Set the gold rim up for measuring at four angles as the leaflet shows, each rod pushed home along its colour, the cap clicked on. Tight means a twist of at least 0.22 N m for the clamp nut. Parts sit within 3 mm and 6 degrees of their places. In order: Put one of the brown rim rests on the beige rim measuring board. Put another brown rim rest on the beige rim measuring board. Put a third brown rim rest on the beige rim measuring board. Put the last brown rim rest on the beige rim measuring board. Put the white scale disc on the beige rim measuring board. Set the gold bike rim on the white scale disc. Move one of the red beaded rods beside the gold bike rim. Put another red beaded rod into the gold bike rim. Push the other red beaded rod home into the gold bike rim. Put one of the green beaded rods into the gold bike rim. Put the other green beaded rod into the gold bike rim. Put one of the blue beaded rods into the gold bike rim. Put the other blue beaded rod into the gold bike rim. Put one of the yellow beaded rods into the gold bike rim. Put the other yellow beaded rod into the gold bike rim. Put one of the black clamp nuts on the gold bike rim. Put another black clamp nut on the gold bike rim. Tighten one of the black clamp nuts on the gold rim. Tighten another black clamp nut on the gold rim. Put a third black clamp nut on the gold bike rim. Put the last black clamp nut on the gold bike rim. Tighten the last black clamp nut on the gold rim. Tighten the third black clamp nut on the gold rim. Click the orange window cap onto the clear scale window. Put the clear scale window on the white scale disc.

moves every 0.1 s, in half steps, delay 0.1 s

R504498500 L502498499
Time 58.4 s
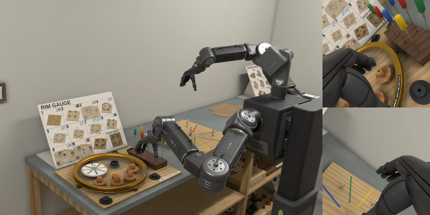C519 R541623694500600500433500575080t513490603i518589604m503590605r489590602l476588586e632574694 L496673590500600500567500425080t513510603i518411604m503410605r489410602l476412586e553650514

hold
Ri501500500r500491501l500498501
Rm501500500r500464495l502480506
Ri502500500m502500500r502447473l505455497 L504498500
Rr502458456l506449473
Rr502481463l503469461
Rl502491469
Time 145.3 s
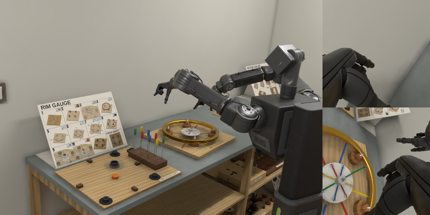C519 R566659718490595529401492492059t512489603i513586605m505537562r492534555l482533550e666599711 L506650725459591489562519424061t513511603i513411604m505463562r492466555l482467550e533602636

B499493527
B499490538
B499488549
B499485558
B498483567
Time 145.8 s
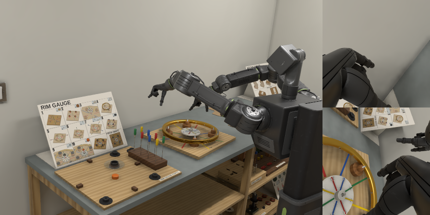C519 R558658711487595528402492482059t512489603i513586605m505537562r492534555l482533550e658599714 L498650711460591485570519431061t513511603i513411604m505463562r492466555l482467550e534602626

B498481573
B499480579
B499479582
B499479584
B498479584
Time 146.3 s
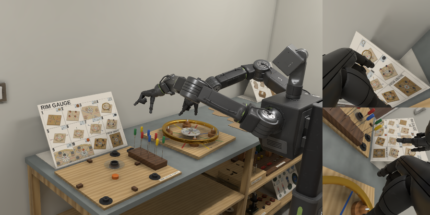C519 R541658688481595524410492457059t512489603i513586605m505537562r492534555l482533550e637599717 L483650673466591476585519452061t513511603i513411604m505463562r492466555l482467550e540602600

B498479582
B498480579
B499481573
B499483566
L501500502 B499485558
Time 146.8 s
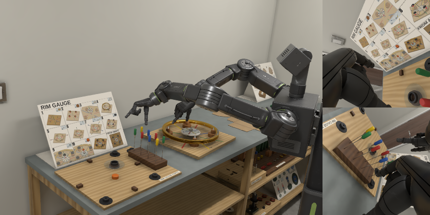C519 R531658659475595517426493433059t512489603i513586605m505537562r492534555l482533550e614599715 L479650628474591467595519478061t513511603i513411604m505463562r492466555l482467550e555602574

B499488549
B499490538
B499493527
B499496515
hold
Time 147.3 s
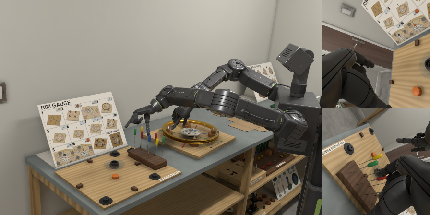C519 R529659642472595513438493422059t512489603i513586605m505537562r492534555l482533550e602599710 L482650604480591463598519493061t513511603i513411604m505463562r492466555l482467550e566602563

hold
hold
hold
hold
hold
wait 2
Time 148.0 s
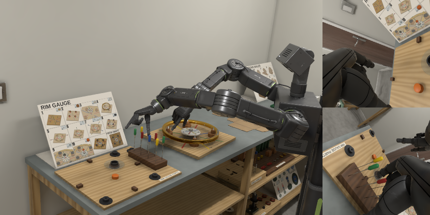C519 R529659642472595513438492422059t512489603i513586605m505537562r492534555l482533550e601599710 L483650602480591463598519494061t513511603i513411604m505463562r492466555l482467550e566602562

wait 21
R492468497504494505500t500510501i499494500 L502476495493512503500t500493501i500505501
R479440491506488509500t500516501i499488500 L499456487483522505500t500487501i500511501
R461434483510480515500t500515501 L494452470474532506500i500511501
R451452479514474518500t500512500i500494499 L489466457473536507500i500512500
R442474478517470521500t500513500i500493499 L487500451473538507500t500496499i500513500
R437490478518468523500t500513500i500488500 L487530458473538507500t499496498i499512500
